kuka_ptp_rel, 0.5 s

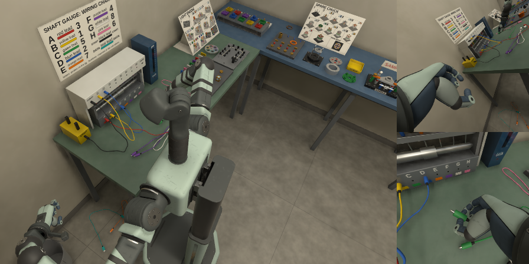R joints 154 62 -24 109 4 4 11, 437 -443 940, 30 59 -75, 50 -76 -41, 2, tips 14 28 90, 15 48 91, 6 37 53, -9 36 47. L joints 148 101 49 117 59 -32 -98, 392 301 1100, 4 -41 -91, -67 67 -33, 14, tips 14 -21 90, 14 -58 92, 5 -37 62, -8 -34 56. Torso joints 807. Base. Camera -157 462 2106, 19 -59 -79, -91 -40 8

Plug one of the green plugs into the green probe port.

R: PTP_REL {A1 -11.75, A2 -0.61, A3 17.55, A4 -2.31, A5 10.11, A6 -0.76, A7 24.36}
R: GRIP(0.0)
L: GRIP(13.3)
